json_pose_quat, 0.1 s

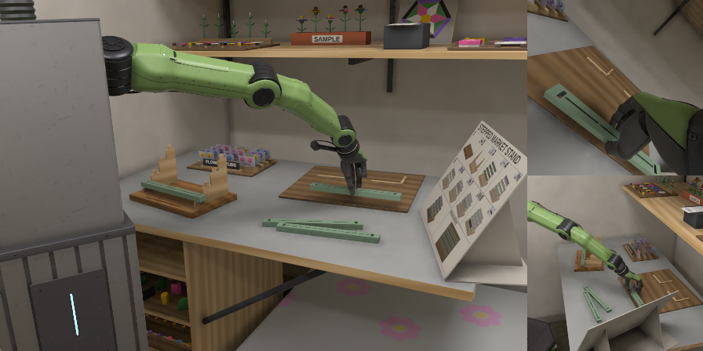R 81 -834 56, -11 -9 -99, 62 -78 0, 22, tips 15 28 124, 24 65 125, 7 65 126, -10 38 61. Base. Camera -1094 55 559, 85 -43 -30, -46 -89 -3
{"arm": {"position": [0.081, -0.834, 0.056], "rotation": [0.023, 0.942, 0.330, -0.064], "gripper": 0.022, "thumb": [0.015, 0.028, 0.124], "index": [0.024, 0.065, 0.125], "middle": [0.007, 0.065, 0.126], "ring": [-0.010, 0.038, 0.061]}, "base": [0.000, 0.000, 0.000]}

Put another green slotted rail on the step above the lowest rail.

{"arm": {"position": [0.085, -0.835, 0.059], "rotation": [0.025, 0.940, 0.334, -0.064], "gripper": 0.008, "thumb": [0.015, 0.034, 0.123], "index": [0.024, 0.062, 0.125], "middle": [0.006, 0.062, 0.124], "ring": [-0.010, 0.039, 0.061]}}
